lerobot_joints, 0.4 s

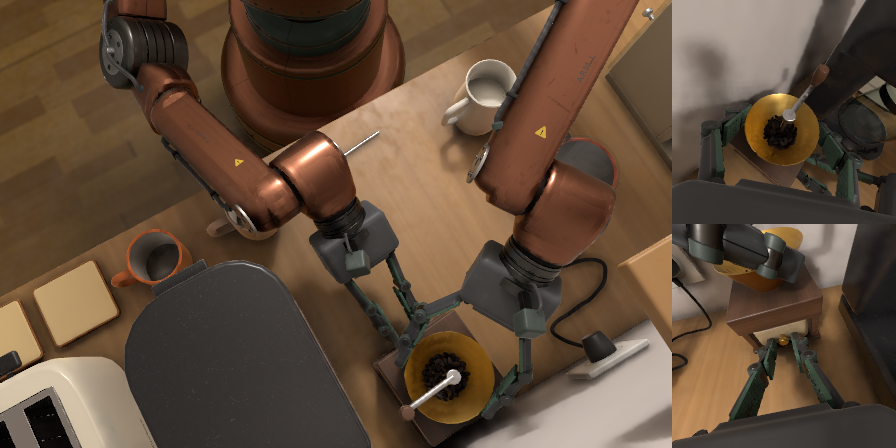R joints 90 -4 -30 55 -142 62 8, 721 371 39, 51 61 -60, 77 -64 1, 27. L joints -20 144 19 93 144 -20 173, 779 434 134, 74 -19 -64, -25 -97 0, 108. Torso joints 228. Camera 808 305 965, -21 -7 -98, -27 96 -1
{"right_j1.pos": 90.4, "right_j2.pos": -3.6, "right_j3.pos": -30.4, "right_j4.pos": 54.7, "right_j5.pos": -141.6, "right_j6.pos": 62.2, "right_j7.pos": 8.1, "right_grip.pos": 19, "left_j1.pos": -20.1, "left_j2.pos": 143.7, "left_j3.pos": 19.4, "left_j4.pos": 92.6, "left_j5.pos": 144.5, "left_j6.pos": -19.9, "left_j7.pos": 172.9, "left_grip.pos": 78, "t1.pos": 227.5}

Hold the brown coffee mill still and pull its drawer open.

{"right_j1.pos": 90.5, "right_j2.pos": -3.6, "right_j3.pos": -30.4, "right_j4.pos": 54.7, "right_j5.pos": -141.6, "right_j6.pos": 62.3, "right_j7.pos": 8.1, "right_grip.pos": 0, "left_j1.pos": -19.9, "left_j2.pos": 143.7, "left_j3.pos": 19.3, "left_j4.pos": 92.7, "left_j5.pos": 144.5, "left_j6.pos": -19.9, "left_j7.pos": 173.0, "left_grip.pos": 71, "t1.pos": 227.5}
